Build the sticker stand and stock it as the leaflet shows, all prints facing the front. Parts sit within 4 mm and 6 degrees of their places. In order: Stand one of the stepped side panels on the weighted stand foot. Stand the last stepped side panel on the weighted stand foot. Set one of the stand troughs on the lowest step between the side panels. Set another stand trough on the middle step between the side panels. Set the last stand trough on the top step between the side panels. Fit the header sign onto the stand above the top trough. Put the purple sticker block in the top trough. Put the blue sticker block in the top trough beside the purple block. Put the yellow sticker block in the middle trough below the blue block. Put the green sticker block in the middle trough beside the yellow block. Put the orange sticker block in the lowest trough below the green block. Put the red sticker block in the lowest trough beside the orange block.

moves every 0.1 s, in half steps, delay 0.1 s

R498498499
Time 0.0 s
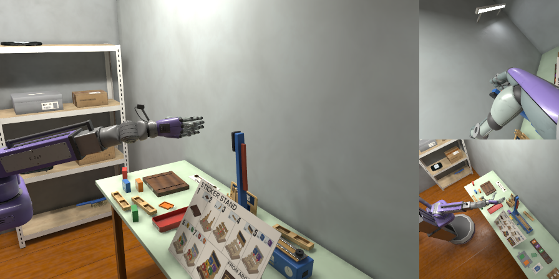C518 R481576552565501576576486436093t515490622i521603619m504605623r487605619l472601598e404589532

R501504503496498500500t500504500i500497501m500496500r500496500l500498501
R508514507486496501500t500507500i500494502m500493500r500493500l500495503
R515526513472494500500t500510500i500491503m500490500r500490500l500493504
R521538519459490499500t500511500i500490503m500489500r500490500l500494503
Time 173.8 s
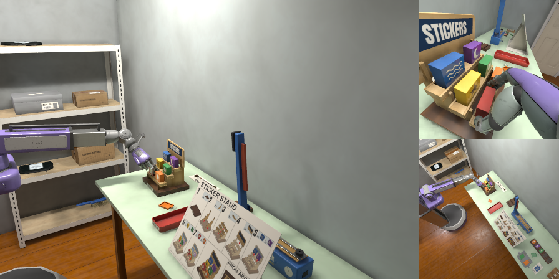C518 R425673656539589525554500416069t515506622i523592622m506588623r492530573l482531564e365628654

R480456490t500495500i500505499m500506500l500501502
R476440490t500491500i500508498m500509500l500501502
R472424500t500489500i500509497m500511500r500500501l500500502
R472418511t500489500i500507498m500511500
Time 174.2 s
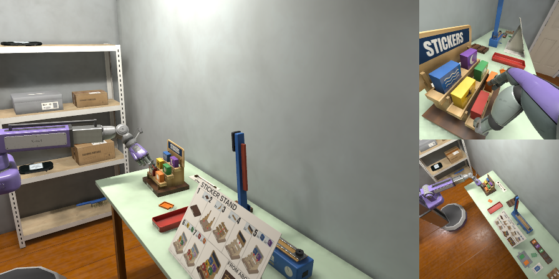C518 R421662655539589525554500416081t515500622i524598621m506595623r492531577l482532569e360617653

R474418517t500492500m500508500
R478428517
R484444511
R489462507
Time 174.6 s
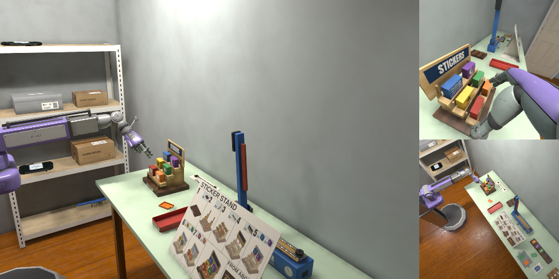C518 R416648658539589525554500416093t515491622i524603619m506604623r492531578l482532570e357607655

R493482503
hold
hold
R501498498
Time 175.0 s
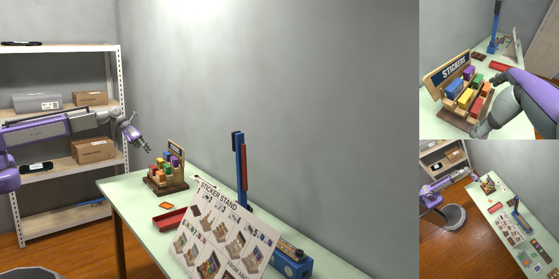C518 R415643659539589525554500416093t515490622i524603619m507605623r492531578l482532570e355603656

hold
hold
hold
hold
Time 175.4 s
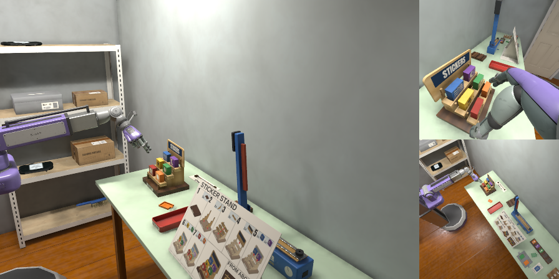C518 R415643659539589525554500416093t515490622i524603619m507605623r492531578l482532570e356603656

hold
hold
hold
hold
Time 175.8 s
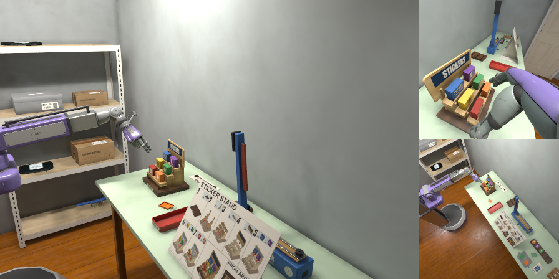C518 R415643659539589525554500416093t515490622i524603619m507605623r492531578l482532570e356603656

done
